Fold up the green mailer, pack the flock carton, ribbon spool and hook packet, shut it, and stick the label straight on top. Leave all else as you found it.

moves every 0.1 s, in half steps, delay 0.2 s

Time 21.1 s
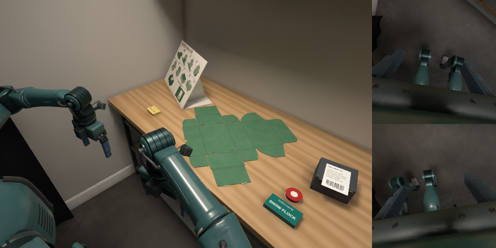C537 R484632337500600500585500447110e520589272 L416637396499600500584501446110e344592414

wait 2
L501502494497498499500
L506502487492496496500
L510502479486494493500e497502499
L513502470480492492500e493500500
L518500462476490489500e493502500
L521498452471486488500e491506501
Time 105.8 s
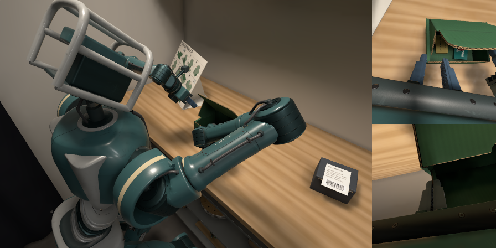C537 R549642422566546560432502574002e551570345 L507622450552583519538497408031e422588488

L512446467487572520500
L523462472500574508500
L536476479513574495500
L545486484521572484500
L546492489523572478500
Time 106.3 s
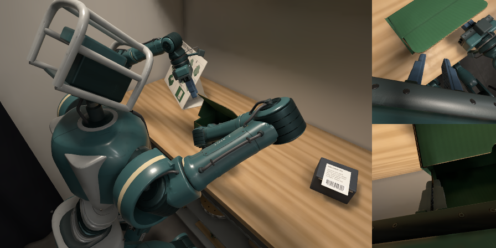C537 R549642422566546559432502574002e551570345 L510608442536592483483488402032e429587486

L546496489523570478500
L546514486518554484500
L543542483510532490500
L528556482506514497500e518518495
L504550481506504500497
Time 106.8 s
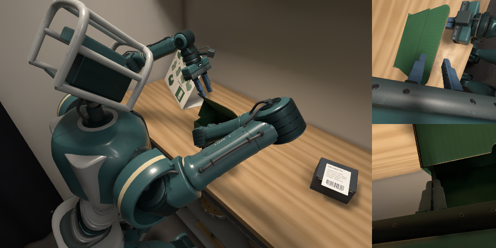C537 R549642422566546559432502574002e551570345 L522606438538589476430511430032e441590483

L489538482508498500500
L488536486514496497496
R500498500 L491540492524496489500
L494540495535498478496
L497538497539498470500
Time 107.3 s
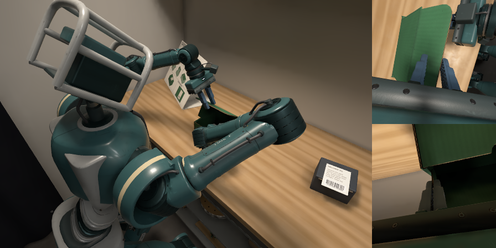C537 R549643421566545560432502574002e551570346 L524618434539590481427518434026e442593482

R499496501501498501516 L500538500536496471495
L501530501523496481500
R497496500
hold
hold
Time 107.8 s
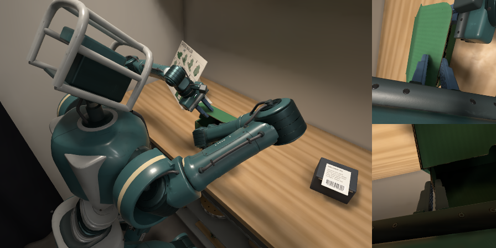C537 R549642422566545560432501573011e551570345 L523625433560580508437553444022e440593483

L499504501
L499504501500500500500
hold
hold
R484484476 L500500500500500500500
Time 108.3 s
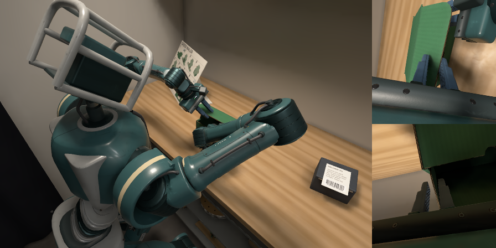C537 R549642422566545560432501573018e551570345 L523626433560579509437554444021e440593483

R477470448500500506507
R517472426501502517500e506478382
R568482424497504527516
R582482459483504530500e494496366
R572474505470502532500e490492441
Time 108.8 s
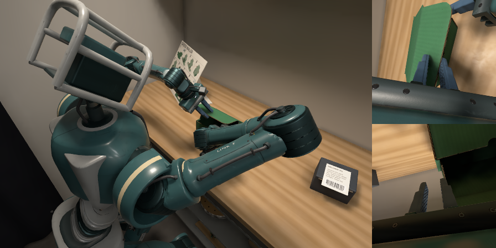C537 R550638410562551560433496574029e552567333 L523626433561579509437554444021e440593483

R561466535461500532511e496490502
R551468553460498534500e506500549
R543478571460496534500e506500590
R530492591464496532512
R514508611471498528500
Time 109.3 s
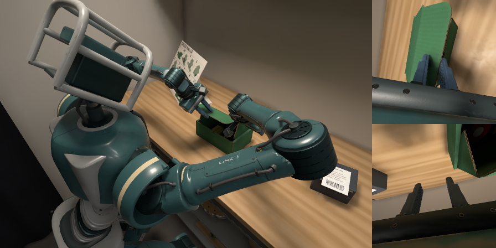C537 R567630415543581540435498576045e551566319 L523626433560579509437554444021e440593483

R500524620478500523515
R494532618484500518500
R489542608488500513504
R478568597492500509500
R469588583496502504500
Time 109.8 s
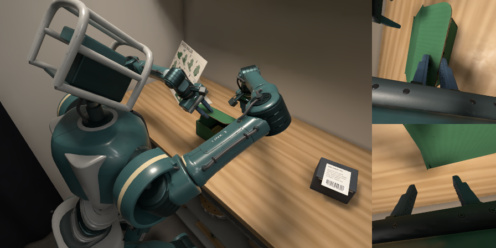C537 R569634444523595521433500575070e548573356 L523626433560579509437554444021e440593483

R472582565499502501500
R480562545
R492532523
R499510507
R503500500
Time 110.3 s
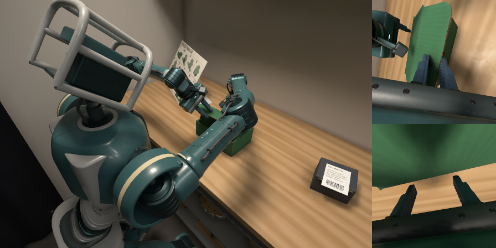C537 R562652462519597517434499575070e538589379 L523626433560579509437554444021e440593483

hold
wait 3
R503500500
hold
hold
R491510497501500496500
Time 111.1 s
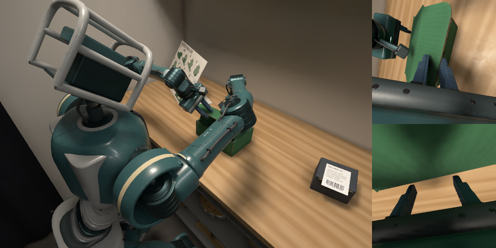C537 R562652463519597518434500575070e538590380 L523626433560579509437554444021e440593483

R486518495504498493500 L501506501503500497500
R487514493503498497500 L502526504521496484500
R493502496499500504500 L504544507539492470500
R494496497 L510542510543492463500
R494496497496500504500 L516532515538494465500
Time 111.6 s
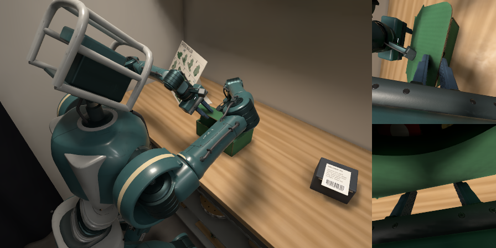C537 R561654462522596519433500574070e539588378 L523628433564576514440560447022e440594483

R491496497 L520528519538494462500
R493498499 L522530520538492462507
R493498499 L520532519525494474500
L518532516510498490500
L516526515500500500500
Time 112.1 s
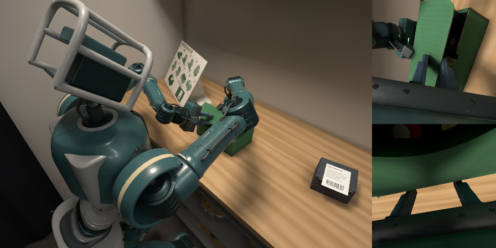C537 R561653461520596518434500575070e539589378 L526635436583539540470591473027e448601480

Re500500500 L518520516495500506496e494498503
L519514518489500512500
L518510516486500515500
L513512512488500513500
L509510508
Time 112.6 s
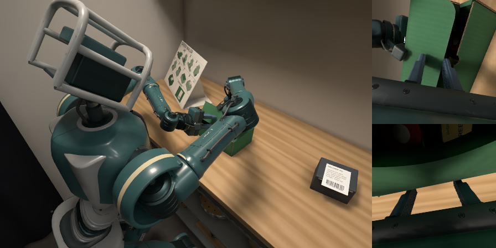C537 R561653461520596518434500575070e539589378 L529639439584536542472593476032e448603480

hold
hold
hold
hold
R497506500499500501500 L506494505499500501486
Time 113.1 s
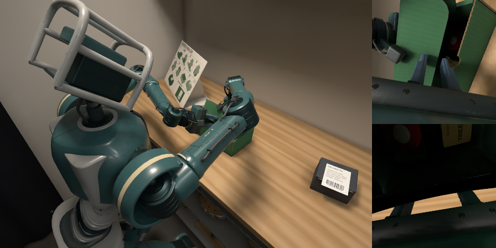C537 R560653461520596518434500575070e539589378 L531641440582542540467590471026e447603481

R497508500 L507488507497500503474
R499510501503500497500 L506492505500500500500
R500514503505500494500 L503500503504500496500
R503516503510500490500 L501512499510500490500
R504518504512500487500 L498520496511500485500
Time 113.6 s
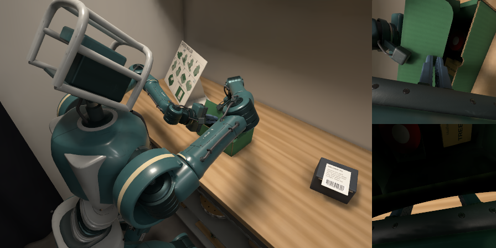C537 R560653462521596519434500575070e539589378 L532639441581543539467590471002e446602481

R507518507512500484500 L494526495509500487500
R507520510512500484500 L494526495510500490500
R507518510514500485500 L496524496510500490500
R510522510514500485500 L497524497507500493500
R512524511511500485500 L499516499503500497500
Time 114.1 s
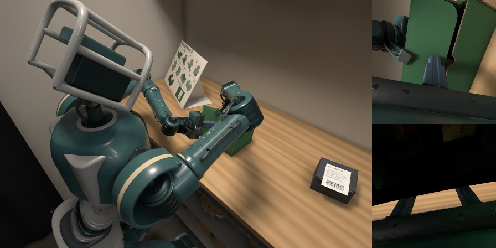C537 R562654463533590529434500575070e541586376 L530644439585530543477595480000e448607480

R510522510509500487500 L500506500
R506516508511498488500 L500496500
R506514505510498490500e504506498 L500496500
R504512504e506510497 L500498500
R503512503501500496500
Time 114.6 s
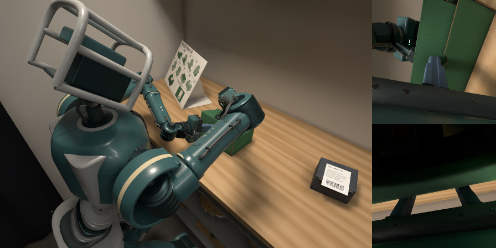C537 R564656465541583537434499575070e541584375 L529647439586527543479596482000e449610479

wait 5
L501502501
hold
hold
R512510508505502491500e501512501 L474494490497500500500e499494501
R519508515512502484500e503518503 L450484480490498502500e492494503
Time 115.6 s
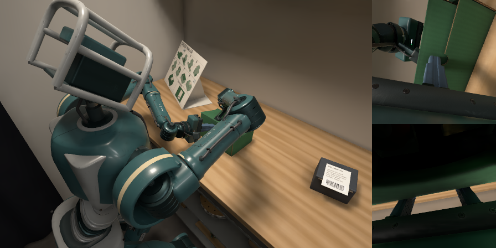C537 R564656465543582538434499575070e541585374 L529646438586527543479596482000e449610479

R519504515515502481500e504516501 L454480490469490507500e479498513
R513502512515500481500e504512498 L473480508451484509500e465498520
R510502510514500483500e507514496 L489488512462488506500
R510502507514500485500e507514498 L496496504484496502500
R510502507512502487500
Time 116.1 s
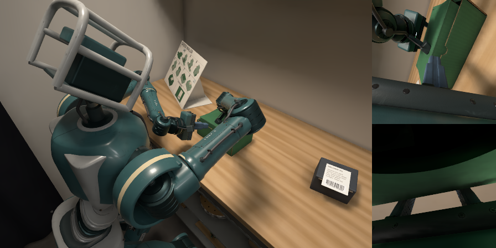C537 R567656468551574544435500576070e542588374 L521643437582539542477589462000e445609482

R507498504508500488500
R498474496504500493500
R491446480503500497493
R484428447499500501500
R481432411495500506485 L499498501496498502500
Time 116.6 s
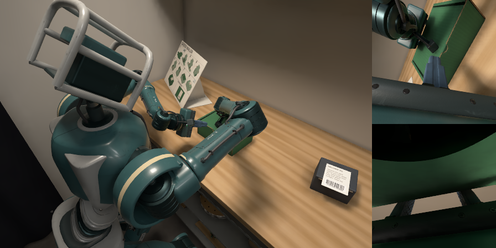C537 R568652468558565550435500576070e544585371 L520642437581542540477586455000e443609483

R484442389493500507500e527432404 L496492510473492505500
R485450382492500509492e522438395 L491486519447484510500
R483454380490502510500e516448389 L488480522434480512500
R486456377492502512494e513462384 L488478519433480514500
R497462377498502517500e513480367 L486478517433480514500
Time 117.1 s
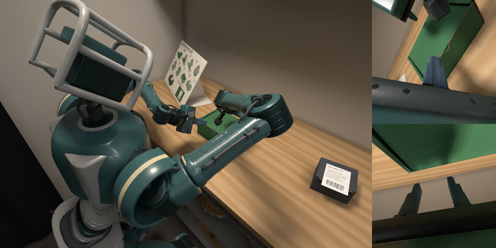C537 R564638446554569547434500575047e549572352 L519641439577553536477575438000e439609485

R513472375506504522500e512506352 L486478517433480514500
R534492381517508529500e513542337 L488478516433480514500
R553508388527512536500e504572331 L492476514433480514500
R566520395534514543500e492604333 L503478514436486519500
R572522400537514543497e475616351 L520480513443498523500
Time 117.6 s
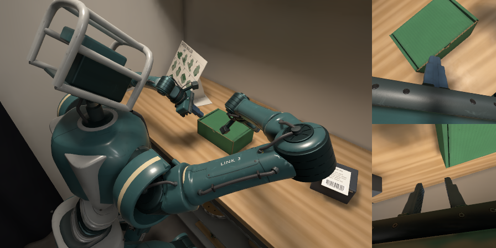C537 R565629414543576548438486577041e553570316 L516634444564576508486522403000e426609489

R576524401537514543500e460608375 L553490511471524525500
R575524403540514543500e448586397 L584504507502548524500
R574522400540516543500 L601512504523562522500
R573520401538516541500 L599516502529562519500
R568518410537514540500 L592514504527558517500
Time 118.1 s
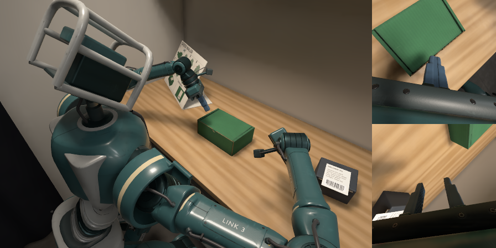C537 R583634388521569570461441570038e546596279 L526631447545586476477485404000e434608486

R564516417534512537497 L584514507526554516500
R562516416534512537500 L574512506525548515500
R566518411537512540500 L562510506522542512500
R564514417535512538500 L541506506516528507500
R554508433529510530500 L519502504
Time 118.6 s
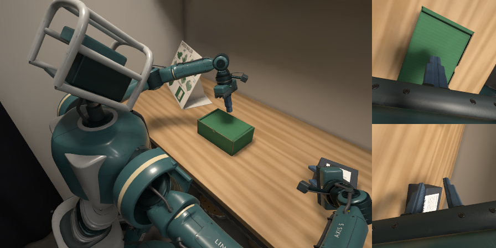C537 R601639365509548587496413548035e537605270 L549634448519596479433497426000e466599466

R534502458519508518500
R516500482 L500500503503500500500
hold
hold
hold
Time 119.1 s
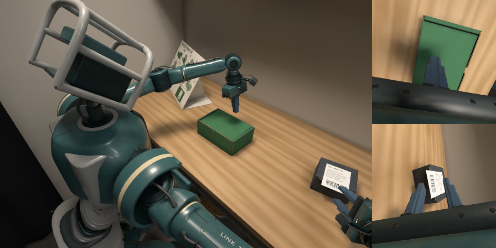C537 R613641350508529595520406528035e541605273 L555635449513598484424500435000e474596456

hold
hold
R497500500
L499498501
hold
hold
